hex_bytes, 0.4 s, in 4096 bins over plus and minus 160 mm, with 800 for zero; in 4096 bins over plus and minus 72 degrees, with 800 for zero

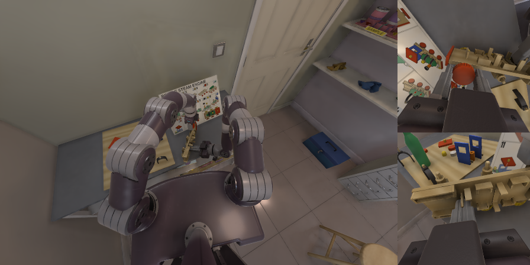R -43 772 351, -87 42 24, 27 0 96, 4. L -47 712 491, 1 100 0, -25 0 -97, 43. Base. Camera 837, 0 85 52, 100 0 0

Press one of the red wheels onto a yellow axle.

7FE807804800800800FFF7FA7EF788800800800655800800800
